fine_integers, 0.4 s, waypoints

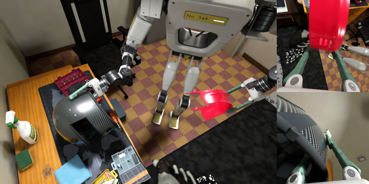R 631 -559 265, 79 -61 -7, -21 -38 90, 28. L 451 205 327, 15 -51 -85, -91 -40 7, 72. Camera 1027 -121 1022, -59 -13 -80, -28 96 4
63129,-55949,26506,16989,4101,10193,2754,45110,20545,32708,22892,-14644,5907,7216

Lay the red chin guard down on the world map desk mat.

63076,-55850,25450,16975,4072,10257,0,45014,20609,32781,22887,-14637,5963,6660
